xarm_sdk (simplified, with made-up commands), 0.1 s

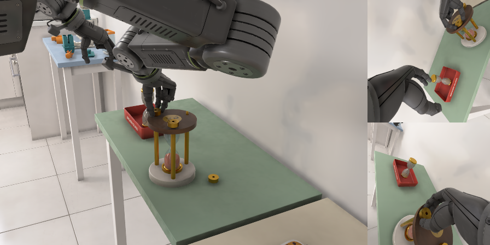R 422 -52 174, 0 0 -100, 96 29 0, 21, tips 13 23 104, 20 56 105, 5 56 104, -9 36 47, -18 35 43. L 437 208 245, 20 24 -95, -77 64 0, 50, tips 13 -7 105, 20 -71 106, 5 -70 105, -8 -34 56, -18 -32 50. Base. Camera -127 -685 533, 65 63 -42, 70 -71 1
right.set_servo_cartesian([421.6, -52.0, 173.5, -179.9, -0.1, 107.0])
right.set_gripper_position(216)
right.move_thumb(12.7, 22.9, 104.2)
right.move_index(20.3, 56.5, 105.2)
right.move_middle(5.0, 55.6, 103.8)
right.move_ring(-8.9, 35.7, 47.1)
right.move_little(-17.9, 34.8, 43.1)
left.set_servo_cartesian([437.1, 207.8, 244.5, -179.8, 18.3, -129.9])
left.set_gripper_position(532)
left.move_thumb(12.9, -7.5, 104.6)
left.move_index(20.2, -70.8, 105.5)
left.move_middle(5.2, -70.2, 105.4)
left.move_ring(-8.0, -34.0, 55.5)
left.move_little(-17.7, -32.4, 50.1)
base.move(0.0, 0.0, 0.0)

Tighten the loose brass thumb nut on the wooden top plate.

right.set_servo_cartesian([423.9, -51.3, 174.5, -179.9, -0.1, 120.4])
right.set_gripper_position(231)
right.move_thumb(12.7, 21.8, 104.2)
right.move_index(20.3, 57.5, 105.0)
right.move_middle(5.2, 56.6, 103.8)
right.move_ring(-9.1, 35.9, 46.7)
right.move_little(-16.9, 33.9, 43.8)
left.set_servo_cartesian([437.4, 208.2, 244.3, -179.8, 18.3, -129.9])
left.set_gripper_position(533)
left.move_thumb(13.0, -7.6, 104.6)
left.move_index(20.2, -70.2, 105.5)
left.move_middle(5.2, -69.7, 105.4)
left.move_ring(-8.0, -34.1, 55.6)
left.move_little(-17.5, -32.4, 50.2)
base.move(0.1, 0.0, 0.0)
